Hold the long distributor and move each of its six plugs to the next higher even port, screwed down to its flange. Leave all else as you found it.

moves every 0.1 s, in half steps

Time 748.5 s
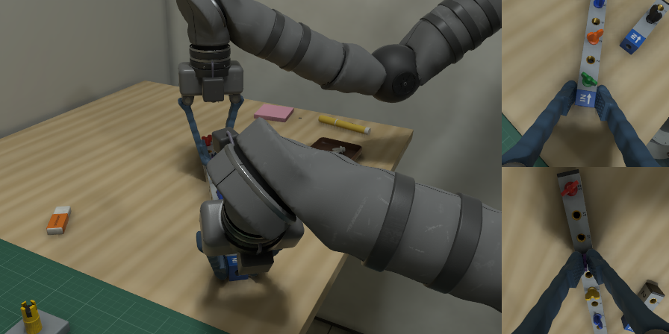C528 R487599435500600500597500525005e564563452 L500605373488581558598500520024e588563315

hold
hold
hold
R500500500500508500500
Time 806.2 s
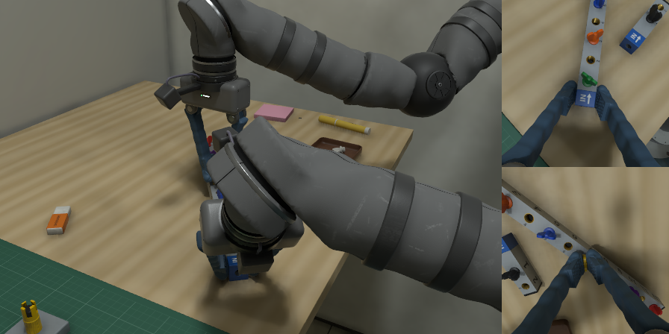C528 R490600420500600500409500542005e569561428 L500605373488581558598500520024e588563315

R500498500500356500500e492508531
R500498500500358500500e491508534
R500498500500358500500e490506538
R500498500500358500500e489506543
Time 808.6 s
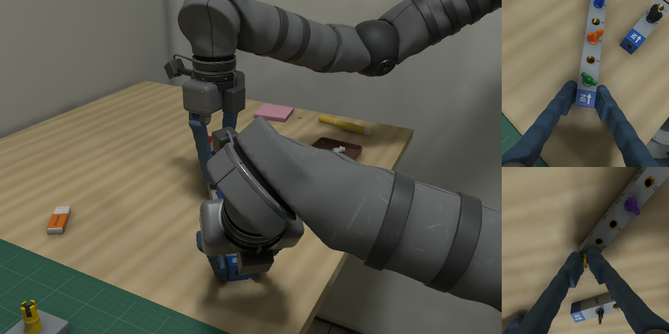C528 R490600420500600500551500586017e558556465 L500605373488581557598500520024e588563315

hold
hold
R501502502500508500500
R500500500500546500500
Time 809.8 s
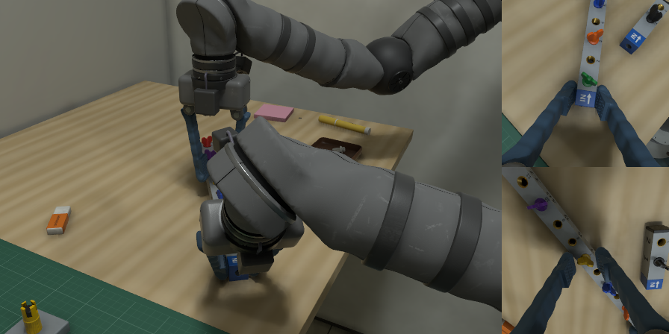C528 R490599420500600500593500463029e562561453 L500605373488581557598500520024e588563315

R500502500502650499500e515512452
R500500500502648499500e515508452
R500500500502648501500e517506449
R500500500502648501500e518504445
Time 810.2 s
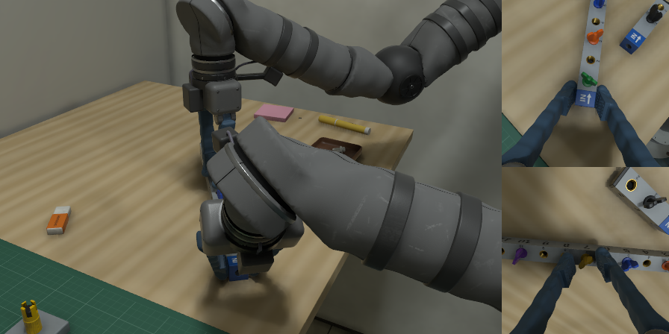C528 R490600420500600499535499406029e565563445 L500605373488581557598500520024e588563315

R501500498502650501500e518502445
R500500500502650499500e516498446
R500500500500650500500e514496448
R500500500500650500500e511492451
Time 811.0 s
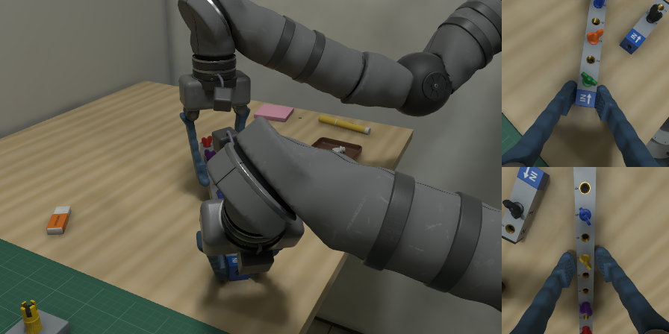C528 R490600420500600499403500475029e569561430 L500605373488581557598500520024e588563315

R499500498502650499500e505492474
R500500500502650499500e504492478
R500500500500648500500e505492480
R500500500500650500500e505494482
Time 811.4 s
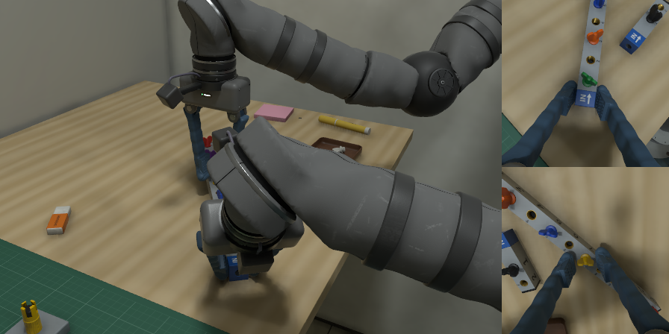C528 R490600420500600500417500555029e570560426 L500605373488581557598500520024e588563315

R500500500500650500500e503496489
R500500500500650500500e499502504
R500500500500642500500e498502507
R500500500500604500500
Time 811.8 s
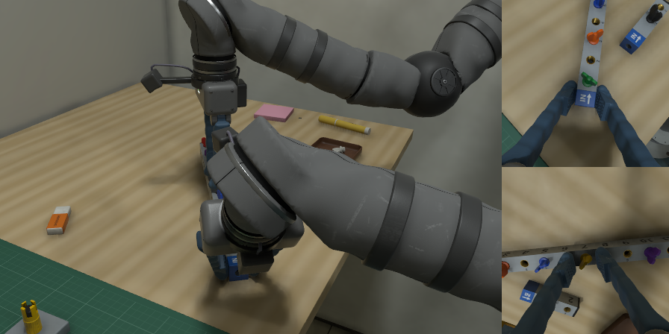C528 R490600420500600500484500599029e570560425 L500605373488581557598500520024e588563315

hold
R500500500500522500500
R500500500500506500471
hold
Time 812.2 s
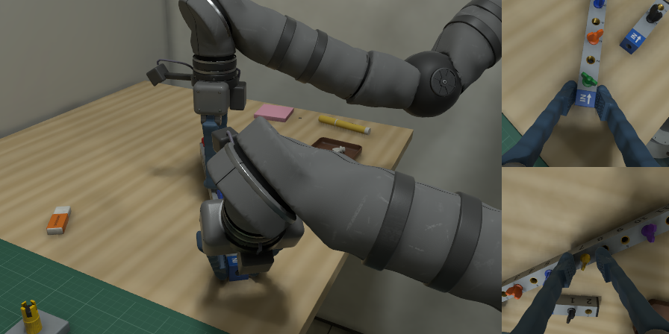C528 R490600420500600500510500600029e570560425 L500605373488581557598500520024e588563315

hold
hold
hold
hold
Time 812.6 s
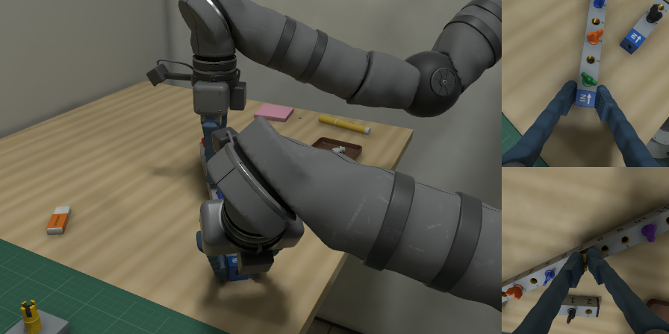C528 R490600420500600500510500599004e570560425 L500605373488581557598500520024e588563315

hold
hold
R500500500500454500500
R500498500500406500500e498504513
R500498500500368500500e495506520
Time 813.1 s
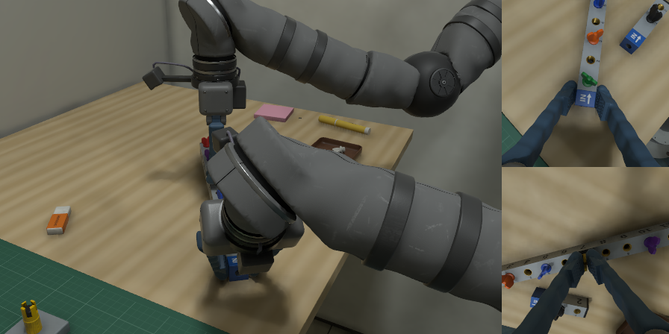C528 R490600420500600500481500598004e570560425 L500605373488581557598500520024e588563315

R500500500500356500500e494508524
R500500500500354500500e494508524
R500500500500352500500e494508529
R500498500500350500500e492508531
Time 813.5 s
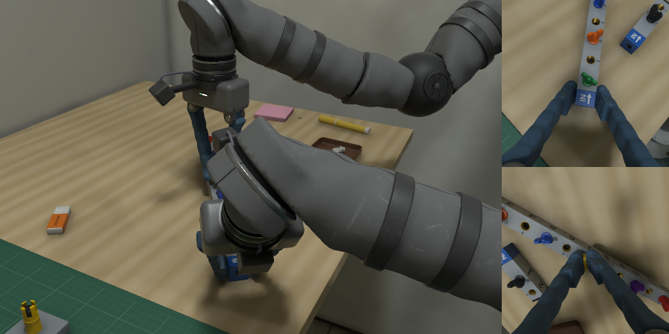C528 R490600420500600500416500554004e569561429 L500605373488581557598500520024e588563315

R500498500500350500500e491508536
R500498500500350500500e491508540
R500500500500352500500e490508544
R500500500500352500500e487506549
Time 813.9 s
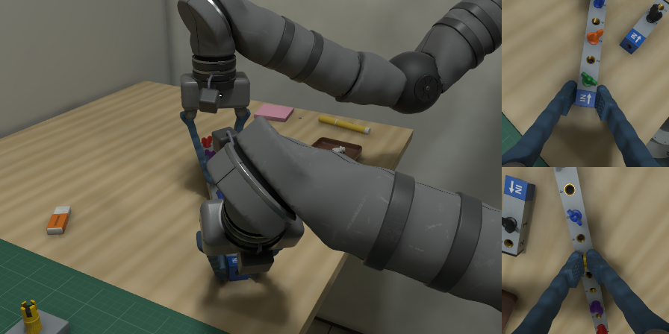C528 R490600420500600500404500474004e567563436 L500605373488581557598500520024e588563315

R500500500500352500500e486504552
R502498499500352500500e484500554
R502498499500352500500e484498554
R502498499500352500500e484496554
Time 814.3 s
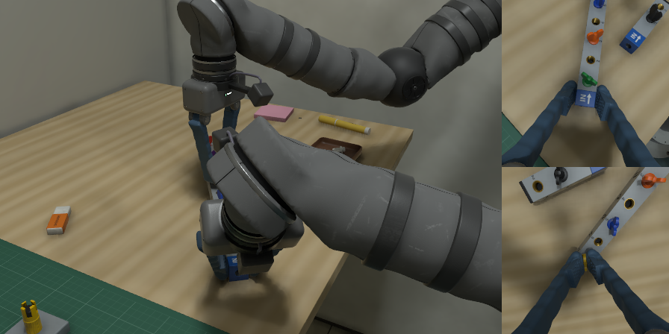C528 R490600420500600501454500411004e565563444 L500605373489581557598500519024e588563315

R500500500500350500500e484492552
R500500500498350499500
R500500500499352498500
R500498500499352498500
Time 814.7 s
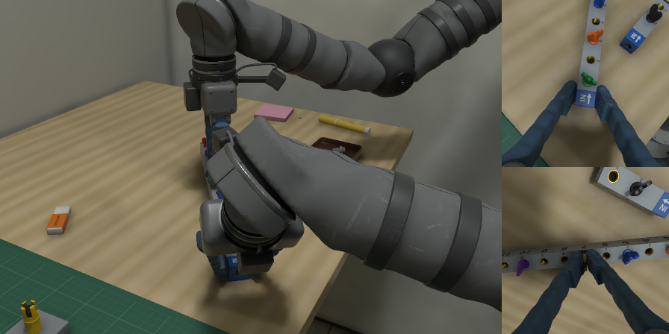C528 R490600420500600500535500406004e562561452 L500605373489581557598500520024e588563315

R500498500500352500500
R500500500498352501500
R501500502498352501500e491490527
R500500500500352500500e496494514
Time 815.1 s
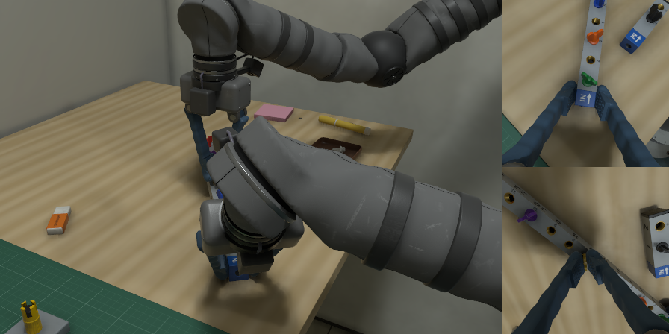C528 R490600420500600500593500463004e560559459 L500605373489581557598500520024e588563315

R500500500500352500500e499498504
R500500500500352500500e496494507
R500500500499352498500e491488519
R500500500500350500500
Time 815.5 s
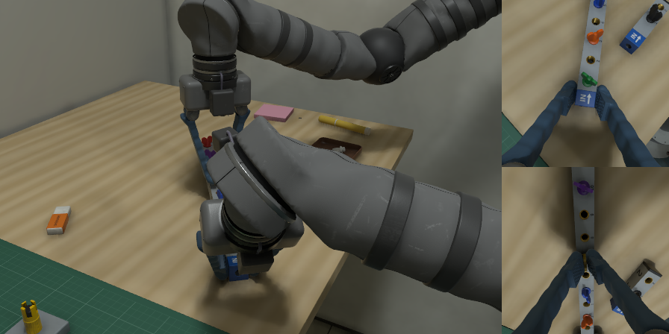C528 R490599420500600500590500543004e560558460 L500605373489581557598500520024e588563315

R500500500500358500523
R500500500500398500500
R500500500500442500500
hold
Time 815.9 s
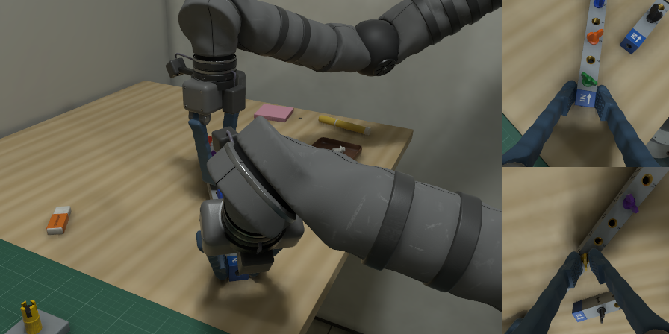C528 R490600420500600500554500584022e558556465 L500605373488581557598500520024e588563315

hold
hold
R501500502500508500500
R501500502500548500500
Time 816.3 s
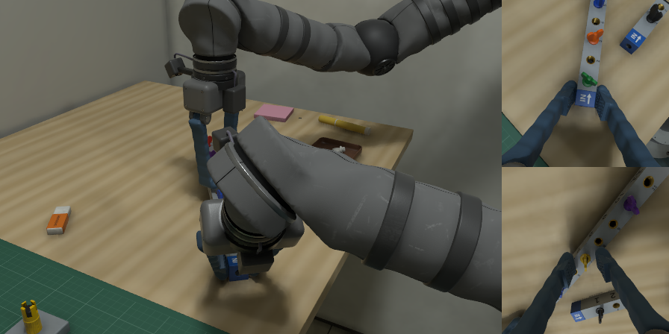C528 R490599420500600500555500584029e558556465 L500605373488581557598500520024e588563315

R500500500500592500500
R500500500500628500500
R501500498500644500500
R500500500500650500500
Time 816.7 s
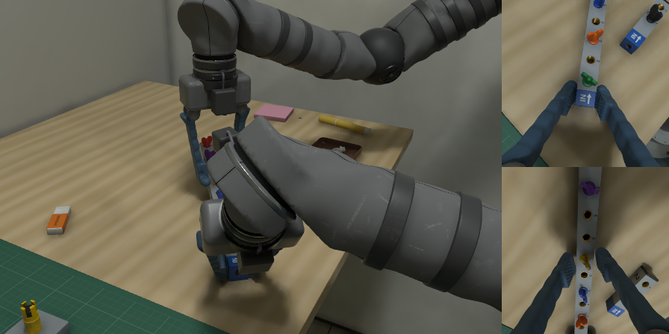C528 R490599420500600500595500531029e560558460 L500605373488581557598500520024e588563315

R500500500500650500500
R500500500502650499500
R500500500502650499500
R500502500502650499500
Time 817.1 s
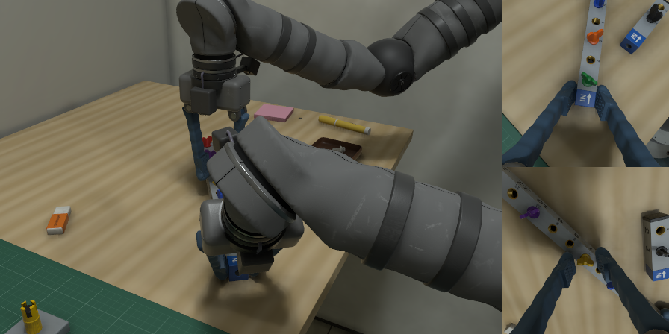C528 R490599420500600500586500449029e562561453 L500605373488581557598500520024e588563315

R500500500500648500500
R500500500500648500500e515508452
R500500500502648499500e515506450
R502502499502650499500e514502448
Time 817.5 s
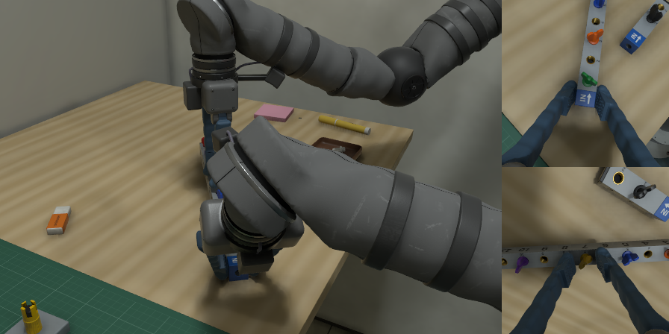C528 R490599420500600499521499402029e565563445 L500605373488581557598500520024e588563315

R502500499502650499500e516500446
R500500500502650499500e516498446
R500500500502650499500e514494448
R500500500502650499500e511492451
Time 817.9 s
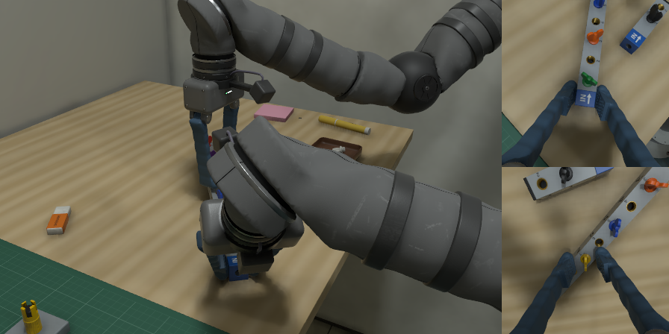C528 R490599420500600499441499419029e567563436 L500605373488581557598500520024e588563315

R500500500502650499500e510492456
R499500498502648499500e510490462
R499500498502648499500e507490467
R500500500502650499500e506492471
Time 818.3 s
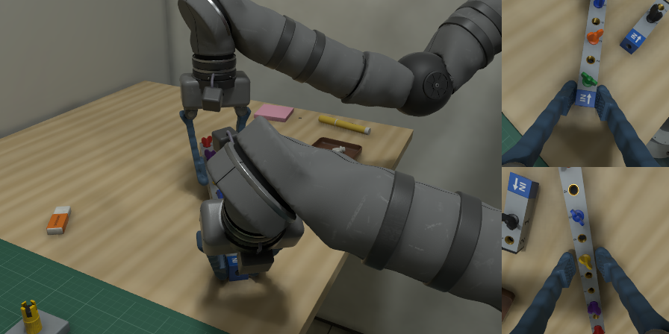C528 R490599420500600499401500489029e569561430 L500605373488581557598500520024e588563315

R500500500502650499500e505492474
R500500500502650499500e506492477
R500500500500650500500e505492480
R500500500500650500500e503494482
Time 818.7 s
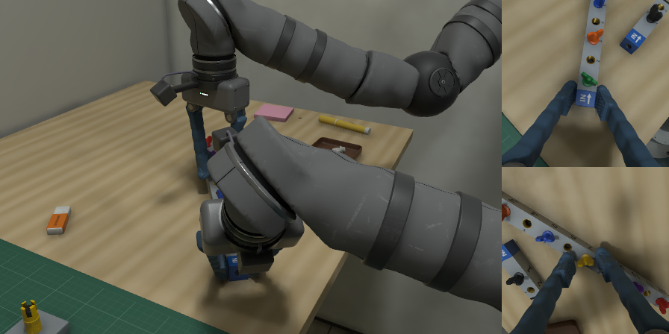C528 R490599420500600500426500567029e570560426 L500605373488581557598500520024e588563315

R500500500500650500500e503496489
R500500500502650499500e499502504
R500500500500642500500e498502507
R500500500500604500500
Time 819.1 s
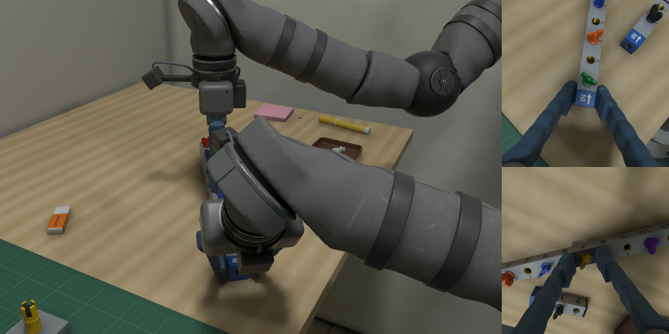C528 R490599420500600500498500600029e570560425 L500605373488581557598500520024e588563315

R500500500500558500500
hold
R500500500500506500471
hold
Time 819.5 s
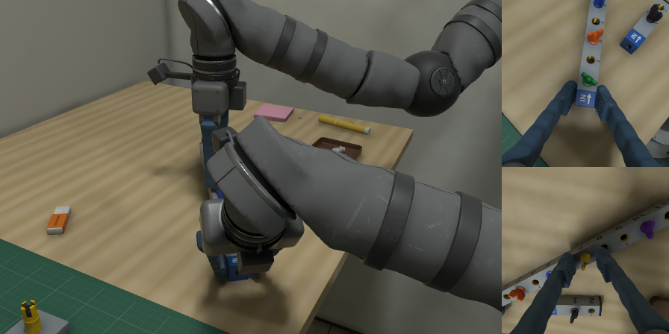C528 R490599420500600500515500599029e570560425 L500605373488581557598500520024e588563315

hold
hold
hold
hold
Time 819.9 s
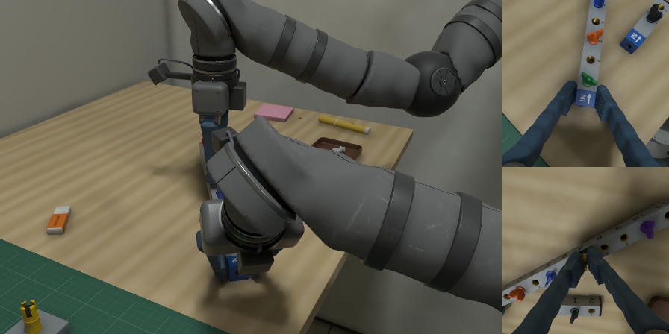C528 R490600420500600500515500599005e570560425 L500605373488581557598500520024e588563315

hold
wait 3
R500498500500454500500
R500498500500406500500e498504513
R500498500500368500500e495506520
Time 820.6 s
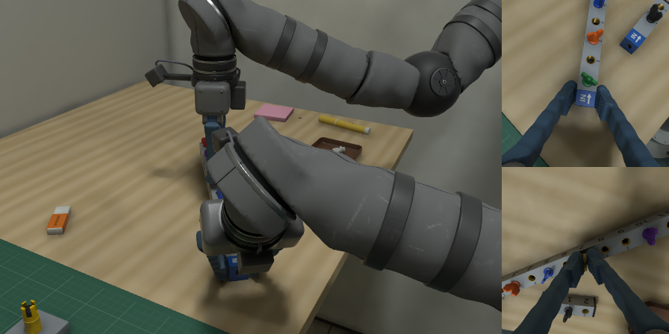C528 R490600420500600500496500600005e570560425 L500605373488581557598500520024e588563315

R500498500500354500500e494508524
R499500498500352500500e493508525
R499500498500350500500e494508529
R500500500500350500500e492508531
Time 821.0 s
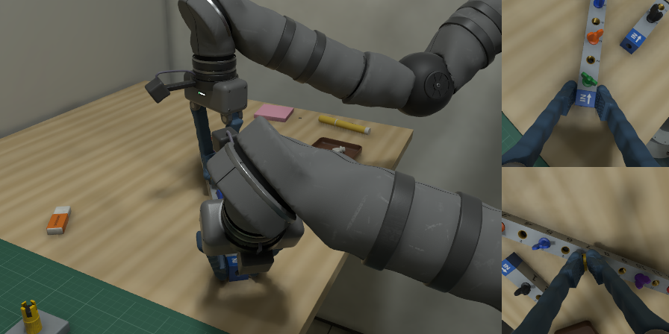C528 R490600420500600500424500565005e569561430 L500605373488581557598500520024e588563315

R500498500500350500500e491508536
R502498499500350500500e491508540
R502498499500350500500e488506545
R500498500500350500500e487504549
